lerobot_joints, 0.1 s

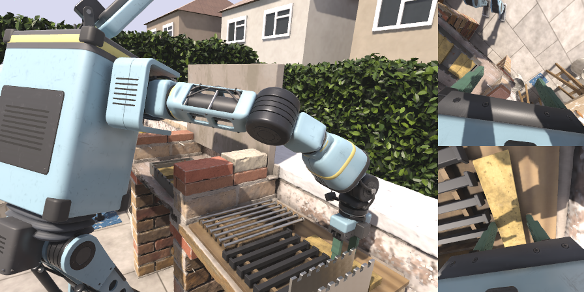R joints 94 98 -118 63 115 -54 81, 184 -782 45, 1 0 -100, 82 -57 0, 62. L joints 129 67 -78 124 115 -110 63, 342 308 400, 0 0 -100, 0 100 0, 110. Torso joints 465. Base. Camera -538 -707 506, 89 39 -26, 41 -91 5
{"right_j1.pos": 94.0, "right_j2.pos": 98.3, "right_j3.pos": -117.9, "right_j4.pos": 63.1, "right_j5.pos": 115.3, "right_j6.pos": -53.8, "right_j7.pos": 80.6, "right_grip.pos": 57, "left_j1.pos": 129.1, "left_j2.pos": 67.3, "left_j3.pos": -78.0, "left_j4.pos": 124.4, "left_j5.pos": 115.0, "left_j6.pos": -110.0, "left_j7.pos": 62.6, "left_grip.pos": 100, "t1.pos": 465.0, "forward.pos": 0.0, "left.pos": 0.0, "turn_left.pos": 0.0}

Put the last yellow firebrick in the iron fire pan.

{"right_j1.pos": 93.8, "right_j2.pos": 98.5, "right_j3.pos": -118.3, "right_j4.pos": 63.3, "right_j5.pos": 115.7, "right_j6.pos": -53.4, "right_j7.pos": 80.4, "right_grip.pos": 57, "left_j1.pos": 129.1, "left_j2.pos": 67.3, "left_j3.pos": -78.0, "left_j4.pos": 124.4, "left_j5.pos": 115.0, "left_j6.pos": -110.0, "left_j7.pos": 62.6, "left_grip.pos": 100, "t1.pos": 465.0, "forward.pos": 0.0, "left.pos": 0.0, "turn_left.pos": 0.0}
